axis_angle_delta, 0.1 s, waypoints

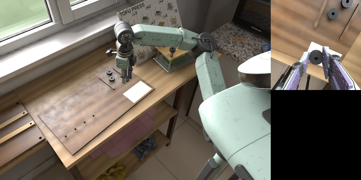R 629 227 117, 0 0 -100, 70 -71 -1, 29. Base. Camera -40 484 864, 59 -27 -76, -41 -91 1

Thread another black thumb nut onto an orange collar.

position: 1.1 -2.6 0.7; rotation: -0.02 -0.04 1.00 6.4; gripper: 2.2
base: 0.0 0.0 0.0
